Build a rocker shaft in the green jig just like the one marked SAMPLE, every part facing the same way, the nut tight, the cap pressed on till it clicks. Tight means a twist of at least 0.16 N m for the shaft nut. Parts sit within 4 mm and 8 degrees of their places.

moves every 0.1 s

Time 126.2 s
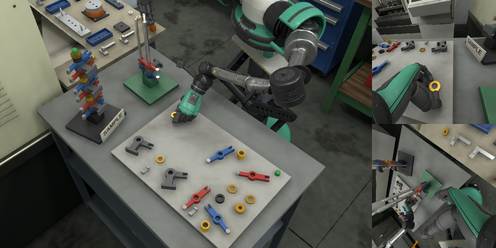C551 R464709565552516416459591492096t515488623i521606624m504606625r487607622l472604602e501713666 L485765475454588510524502597016t517476606i517434607m506456571r490460564l478460557e571693442

Lt500497499i501505499m500500497r500499498l501500498
Lt500496498i501506498r500499498l501499498
Li501507498m500500498r500499498
Lt499495498i501507497m500500498r500499498l500499498
hold
Lt499494497i501509496m500499498r500499498l500500498
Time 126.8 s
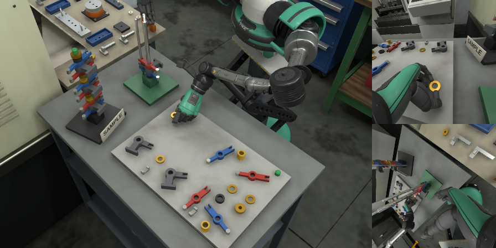C551 R464709565552516416459591492096t515488623i521606624m504606625r487607622l472604602e501713666 L485765475454588509524502597015t518475607i517434608m506456567r490458560l479459554e571693442

L500499500
L500489500t500492497i502510496m500499498r500499498
L500477500t500493497m500500498r499499498l500499499
L499465502500502500500t499496498i501506498m500500497r499499498l500499498
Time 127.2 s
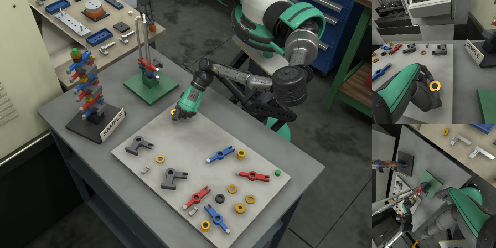C551 R464709565552516416459591492096t515488623i521606624m504606625r487607622l472604602e501713666 L485759475454588510525502597016t517475607i518434608m506455565r490457558l478459552e573692441

L498458505500504500500t500497498i501505498r500500498e511480498
L497452509500507500500e509477501
L495449512500510500500r500500499e510478501
L495447513500511500500t499498498e512480501
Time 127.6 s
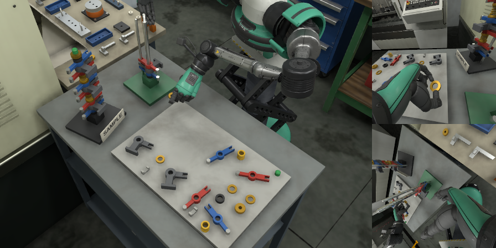C551 R464709565552516416459591492096t515488623i521606624m504606625r487607622l472604602e501713666 L483739480455588515535502594016t518475607i518434608m506455563r490457556l478458551e577683441

L495445513500511500500e511479502
L496447514500511500500e509480503
L495447514500511500500
L494446513500511500500
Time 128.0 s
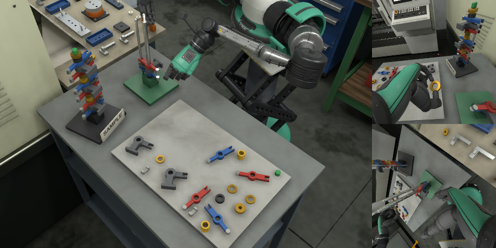C551 R464709565552516416459591492096t515488623i521606624m504606625r487607622l472604602e501713666 L481716486458588521550503587016t517475607i518434608m506455563r490457556l478458551e580675443

L495447513500511500500
L495447514501512500500e502484506
L495447514501512500500e500482508
L492448516500511500500
